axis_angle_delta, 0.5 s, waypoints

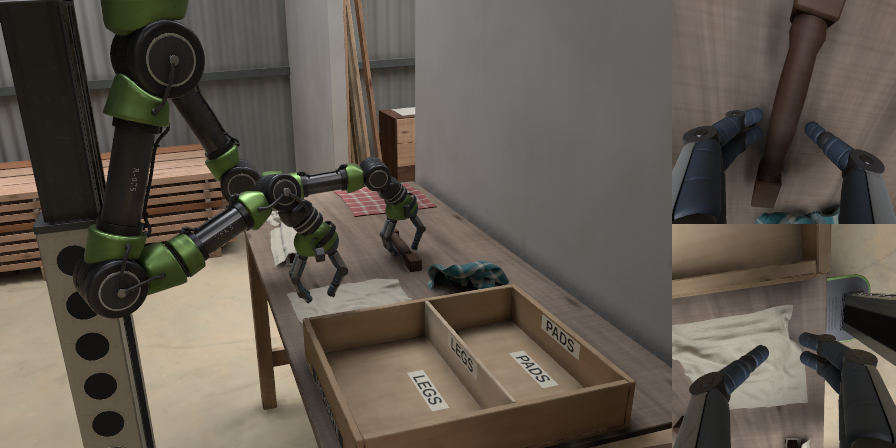R 340 -150 106, 0 0 -100, -100 4 0, 33, tips 0 -26 145, 12 25 147, -12 25 147. L 660 198 22, 5 1 -100, 100 7 5, 46, tips 0 32 146, 12 -31 147, -12 -31 147. Base. Camera 96 -1283 685, 23 91 -35, 96 -26 -4

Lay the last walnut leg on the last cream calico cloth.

right position: 0.0 0.0 0.0; gripper: 3.3; thumb: 0.0 0.0 0.0; index: 0.0 0.0 0.0; middle: 0.0 0.1 0.0
left position: 0.0 0.0 0.0; gripper: 2.7; thumb: 0.0 -1.1 0.0; index: 0.0 0.9 0.0; middle: 0.0 0.9 0.0
base: 0.0 0.0 0.0
